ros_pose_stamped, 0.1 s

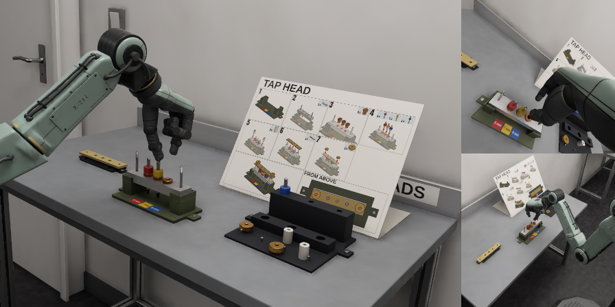R 594 -25 130, 6 1 -100, 99 11 6, 13, tips 19 35 149, 20 79 150, 8 54 76, -13 52 68. Camera -70 -858 453, 69 66 -29, 71 -71 6
pose: {position: {x: 0.5936, y: -0.0253, z: 0.1299}, orientation: {x: 0.668, y: 0.743, z: 0.024, w: 0.021}}
gripper: {position: 0.0125}
thumb: {thumb_x: 0.0187, thumb_y: 0.0348, thumb_z: 0.1490}
index: {index_x: 0.0204, index_y: 0.0791, index_z: 0.1498}
middle: {middle_x: 0.0084, middle_y: 0.0538, middle_z: 0.0758}
ring: {ring_x: -0.0133, ring_y: 0.0521, ring_z: 0.0676}

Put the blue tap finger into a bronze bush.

pose: {position: {x: 0.6181, y: -0.0596, z: 0.1552}, orientation: {x: 0.669, y: 0.743, z: 0.023, w: 0.019}}
gripper: {position: 0.0261}
thumb: {thumb_x: 0.0193, thumb_y: 0.0246, thumb_z: 0.1490}
index: {index_x: 0.0197, index_y: 0.0889, index_z: 0.1498}
middle: {middle_x: 0.0084, middle_y: 0.0518, middle_z: 0.0850}
ring: {ring_x: -0.0133, ring_y: 0.0508, ring_z: 0.0740}
